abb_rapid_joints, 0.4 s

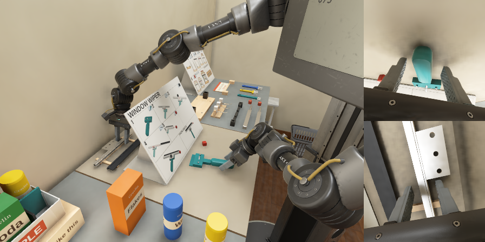R joints 67 31 -126 30 -32 32 -115, 611 -484 23, 14 15 -98, 73 -68 0, 38. L joints 33 -9 -114 88 0 -70 73, 235 -198 22, 38 -42 -82, 74 67 0, 60. Torso joints 893. Base. Camera 630 346 594, -30 -81 -51, -94 34 2
T_ROB_R: MoveAbsJ [67.1,31.3,-126.2,30.0,-32.4,31.9,-114.5], vmax, fine, tool0;
T_ROB_R: g_MoveTo 38.1;
T_ROB_L: MoveAbsJ [32.5,-8.6,-113.6,87.9,0.3,-70.2,73.4], vmax, fine, tool0;
T_ROB_L: g_MoveTo 59.7;
Set_torso [892.8];
Set_base [0.0,0.0,0.0];

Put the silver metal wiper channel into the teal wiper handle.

T_ROB_R: MoveAbsJ [66.4,30.8,-126.4,28.7,-31.9,32.5,-114.1], vmax, fine, tool0;
T_ROB_L: MoveAbsJ [32.4,-8.6,-113.9,87.4,0.6,-69.4,73.6], vmax, fine, tool0;
